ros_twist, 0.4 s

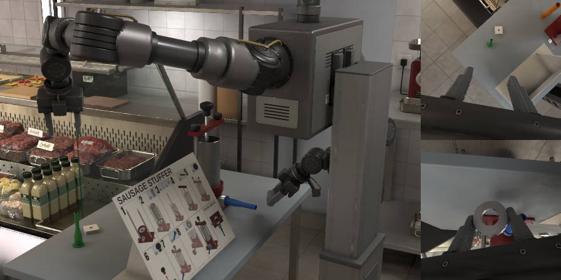R 241 -208 70, 67 6 -74, -31 93 -20, 53. L 549 415 412, 24 -28 -93, -76 -65 0, 60. Base. Camera -588 1459 842, 52 -80 -29, -84 -54 0

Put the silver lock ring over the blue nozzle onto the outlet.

right_twist: {linear: {x: -0.007, y: 0.118, z: -0.026}, angular: {x: 0.40, y: -0.01, z: -0.41}}
right_gripper: {position: 0.044}
left_twist: {linear: {x: 0.000, y: 0.000, z: 0.000}, angular: {x: 0.00, y: 0.00, z: 0.00}}
left_gripper: {position: 0.060}
cmd_vel: {linear: {x: 0.000, y: 0.000}, angular: {z: 0.000}}
